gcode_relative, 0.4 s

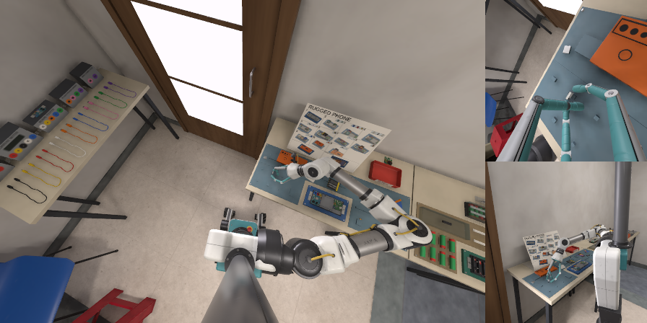R 434 -126 22, 12 57 -81, -18 -79 -58, 39, tips 0 33 176, 19 11 200, -19 11 200. Base. Camera 123 -1 947, 36 6 -93, 15 -99 -1

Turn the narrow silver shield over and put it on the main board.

G91 G1 X0.5 Y1.9 Z-1.3 A-13.6 B3.0 C-0.2 S39.1
